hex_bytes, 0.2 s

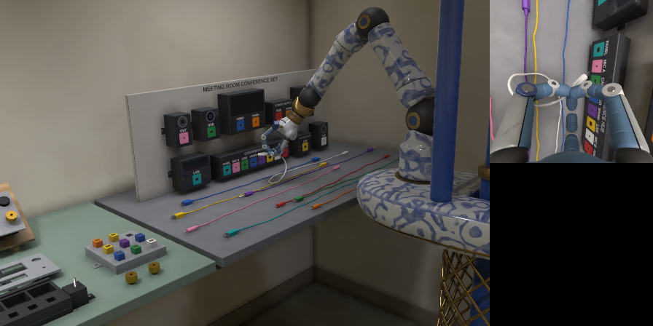R 63 419 1668, -61 79 7, -30 -31 90, 0, tips 0 -10 133, 4 2 130, -7 5 133. Base. Camera 526, -1 26 97, 100 5 0

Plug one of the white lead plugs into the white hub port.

6588E274170277897EFFF800800800800800800800800800800800800
